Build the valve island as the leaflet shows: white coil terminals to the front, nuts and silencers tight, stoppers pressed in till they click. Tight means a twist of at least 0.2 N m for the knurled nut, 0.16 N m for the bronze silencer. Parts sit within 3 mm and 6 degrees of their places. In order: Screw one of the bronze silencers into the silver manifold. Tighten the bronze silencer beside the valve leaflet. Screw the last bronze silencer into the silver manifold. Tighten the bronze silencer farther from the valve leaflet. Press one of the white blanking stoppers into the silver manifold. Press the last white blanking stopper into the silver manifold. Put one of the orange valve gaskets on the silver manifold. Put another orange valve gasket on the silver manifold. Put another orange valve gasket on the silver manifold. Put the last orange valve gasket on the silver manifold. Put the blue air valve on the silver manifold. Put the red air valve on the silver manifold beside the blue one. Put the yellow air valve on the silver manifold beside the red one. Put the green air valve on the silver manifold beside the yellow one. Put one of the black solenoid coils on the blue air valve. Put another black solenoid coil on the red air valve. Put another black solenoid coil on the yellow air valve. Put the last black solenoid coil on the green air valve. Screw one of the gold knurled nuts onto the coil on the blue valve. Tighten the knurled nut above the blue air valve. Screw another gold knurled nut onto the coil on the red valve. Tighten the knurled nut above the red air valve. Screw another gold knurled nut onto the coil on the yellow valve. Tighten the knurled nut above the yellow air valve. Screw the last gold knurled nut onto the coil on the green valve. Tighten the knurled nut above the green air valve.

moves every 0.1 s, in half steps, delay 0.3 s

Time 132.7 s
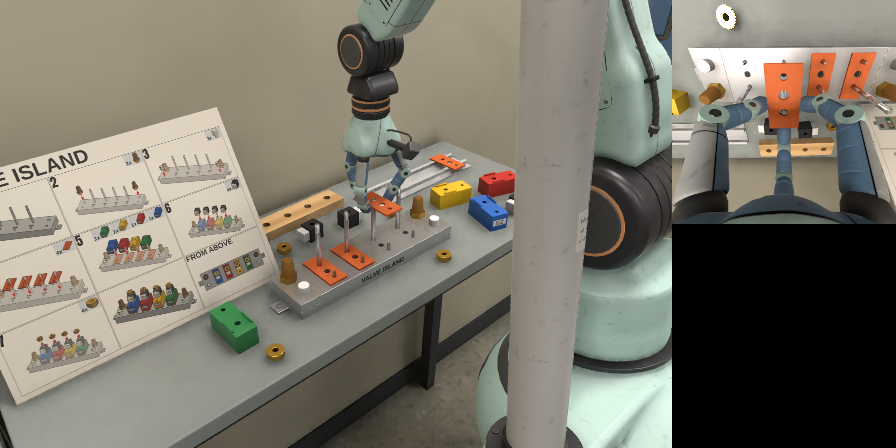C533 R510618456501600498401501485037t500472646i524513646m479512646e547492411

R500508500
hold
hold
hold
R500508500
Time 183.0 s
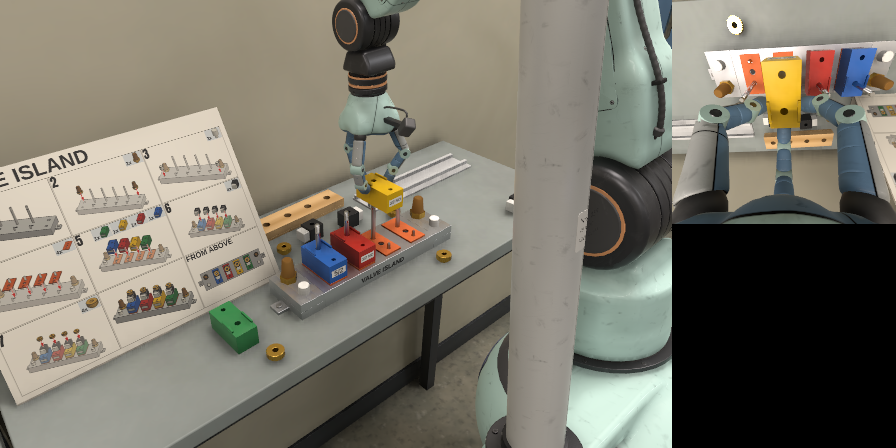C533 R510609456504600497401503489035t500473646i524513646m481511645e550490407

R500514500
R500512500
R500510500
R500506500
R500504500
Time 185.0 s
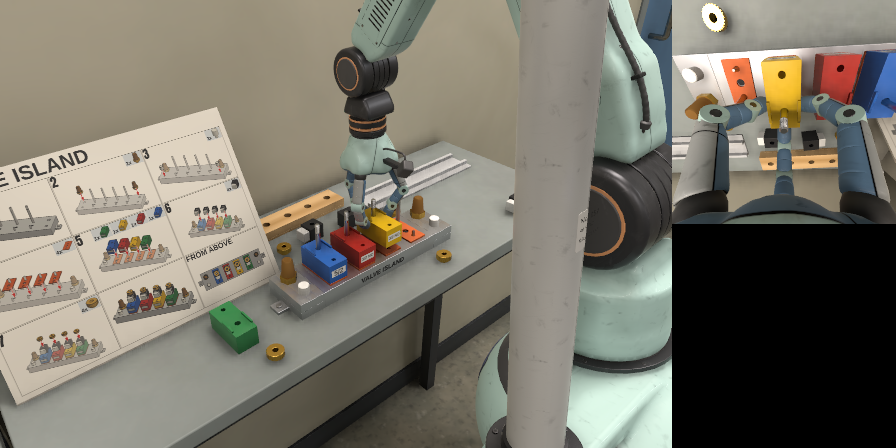C533 R510626456504600497401503489035t500473646i524513646m481512646e542495416

R500510500
hold
Rt501510497m504498499
hold
hold
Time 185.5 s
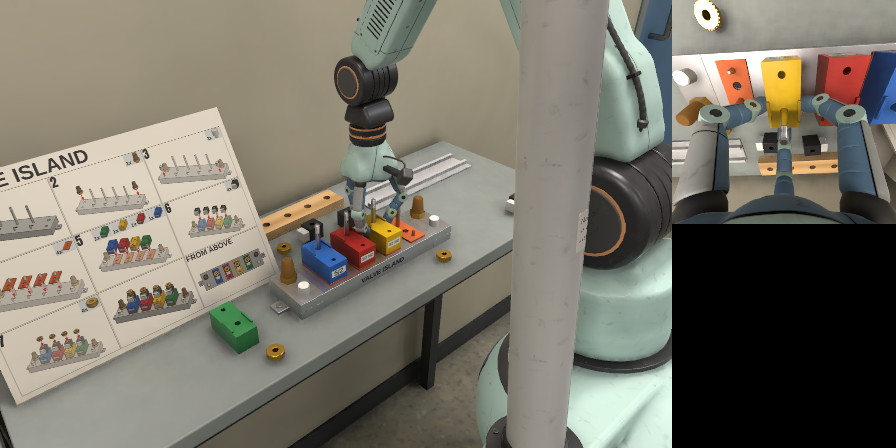C533 R510629456503600496401503489035t500473646i524513646m481512646e541497418

Rt500506498i494494497m502499499
Rt500500499i500501500m500501500
Rt500498500i502501500m498501500
Rt500497500i503502500m497502500
hold
R501502498
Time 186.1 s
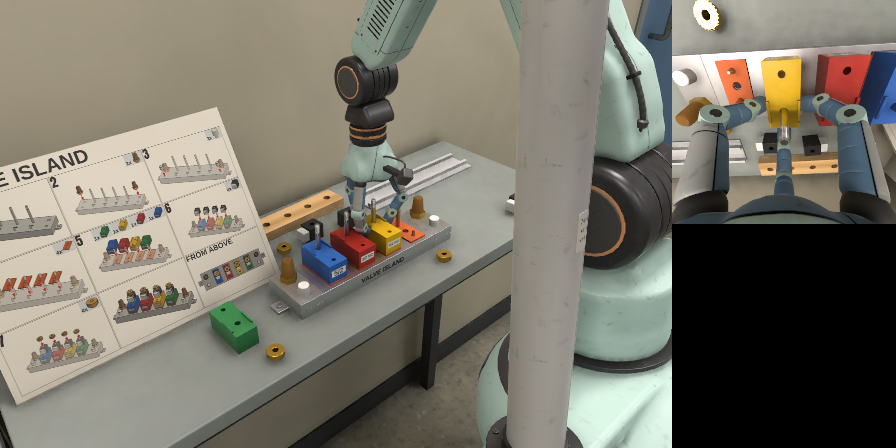C533 R510629456503600496401503489037t500471646i525514646m480512646e541497418

Ri503501501
Ri504501501
Ri504502501
Ri505502501
hold
Ri505502501
Ri505502501
R498492499i505502501
R500472500i505502501
R501448498i502501500m498501500
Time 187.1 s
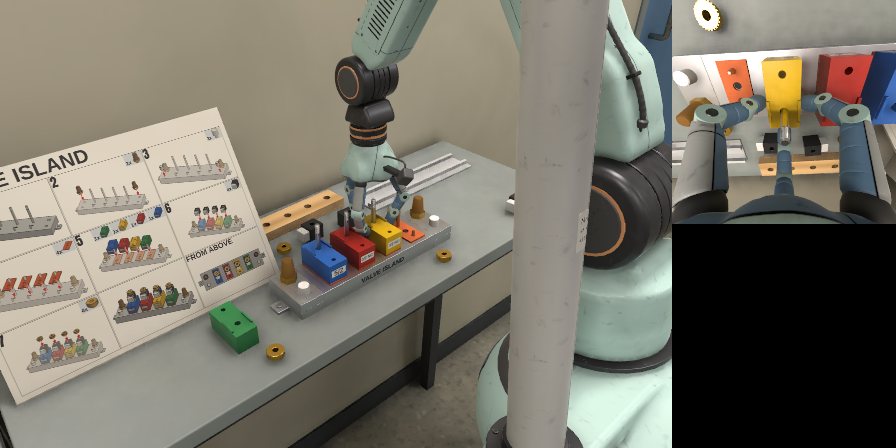C533 R510629456503600496401503489042t500469646i526514645m477514646e541497418

R501426498i498500500m496502500
R497428497500514500500t500496500i500501500m493504500
R491446491501540498500
R480470480503566499500i501502500
R470486469503590497500m498501500
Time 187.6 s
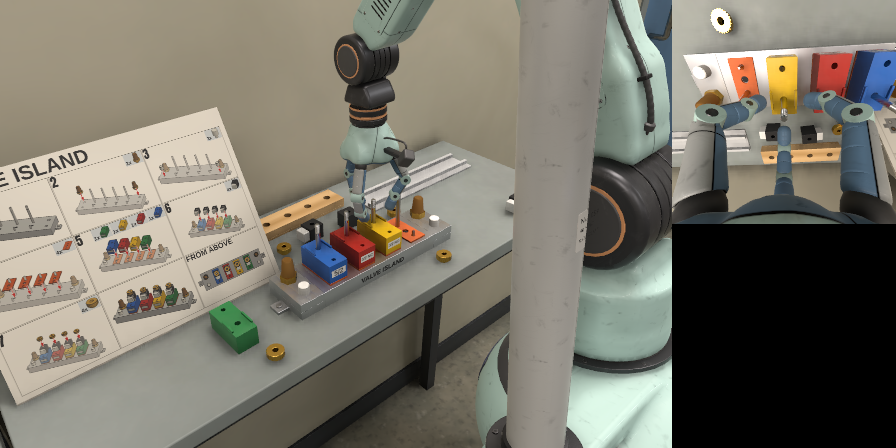C533 R510616456503600497400503491047t500469646i530516646m475515646e548491409

R463496460503602497500
R462502457503606499500
R462506457502608501500
R460508456502610501500
R462510457503608499500
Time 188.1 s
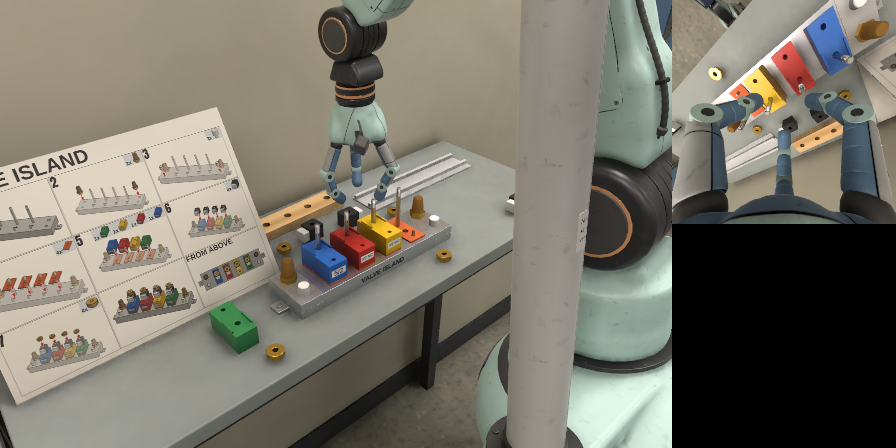C533 R503610448503600498422504562054t500465646i530518646m470518646e548489405

R461510459503608499500
R461510459502606501500
R461508459501606503500
R462510457501608503500
R462510457500608500500
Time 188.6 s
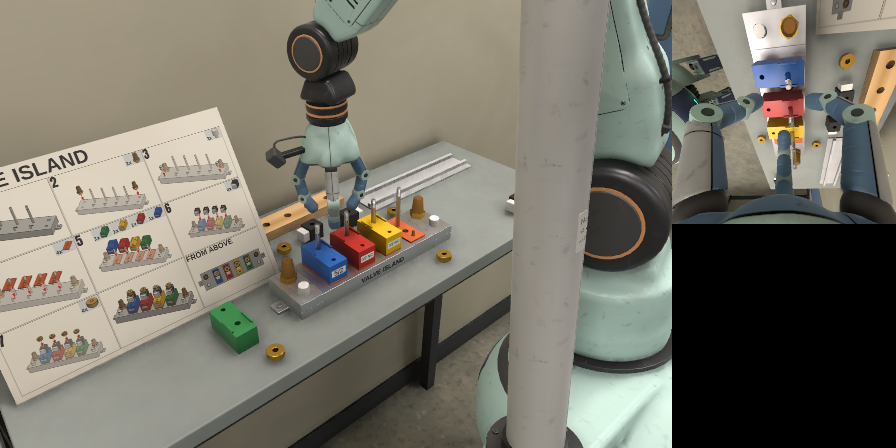C533 R492612436502600499514500599054t500465646i530518646m470518646e544490403

R463510460500604500500
R466508463502596501500
R460510456501570503500
R447514442499534502500
R433520429
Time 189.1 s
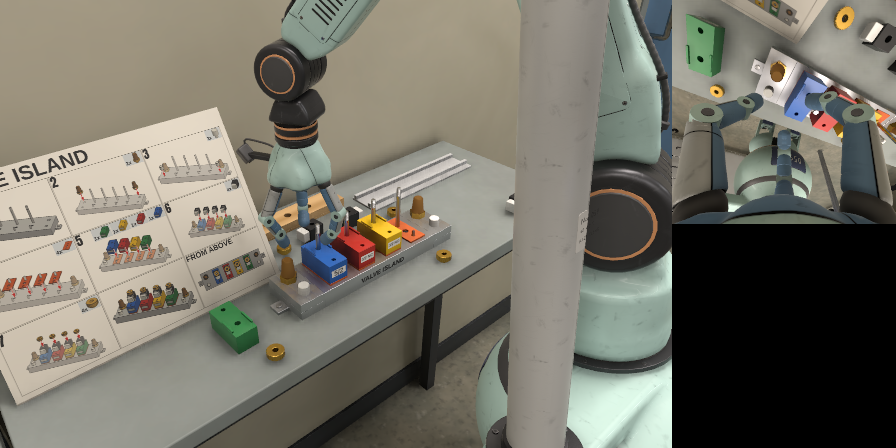C533 R481615425501600500591499542054t500465646i530518646m470518646e538492401

R425526421
R434534427
R453542444
R474540471
R488532488
